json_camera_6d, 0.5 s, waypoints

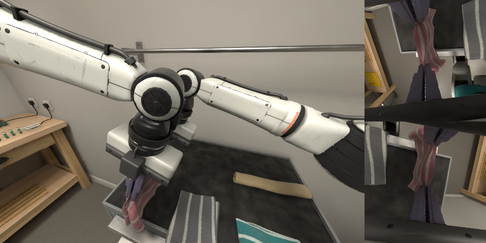R -83 125 387, -39 82 43, -88 -47 10, 4. L -117 170 292, -35 81 48, 89 45 -12, 3. Base. Head 15 28. Camera 1400, 0 -88 -47
{"right": {"position": [-0.083, 0.125, 0.387], "rotation": [-0.285, 0.334, -0.899, -0.878, -0.467, 0.105], "gripper": 0.004}, "left": {"position": [-0.117, 0.170, 0.292], "rotation": [0.312, -0.386, 0.868, 0.885, 0.450, -0.118], "gripper": 0.003}, "base": [0.000, 0.000, 0.000], "head": [0.263, 0.488]}

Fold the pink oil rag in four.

{"right": {"position": [-0.121, 0.126, 0.402], "rotation": [-0.271, 0.342, -0.900, -0.836, -0.547, 0.044], "gripper": 0.004}, "left": {"position": [-0.158, 0.172, 0.308], "rotation": [0.305, -0.393, 0.868, 0.838, 0.543, -0.049], "gripper": 0.003}, "base": [0.000, 0.000, 0.000], "head": [0.258, 0.492]}
